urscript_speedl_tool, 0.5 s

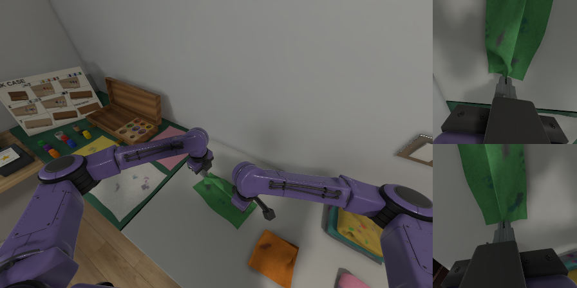R 100 578 246, 6 100 7, 67 -9 74, 2. L -54 576 388, 6 100 7, -67 10 -74, 2. Base. Head 6 46. Camera 1455, 0 72 70, 100 0 0

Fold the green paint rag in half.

speedl(in_tool([0.000, -0.070, 0.075, 0.00, 0.00, -0.02]), a=5) # right
rq_move(255) # right
speedl(in_tool([0.002, 0.075, 0.076, -0.01, 0.00, -0.03]), a=5) # left
rq_move(255) # left
set_base([0.000, 0.000, 0.000])
set_head([0.00, 0.00])
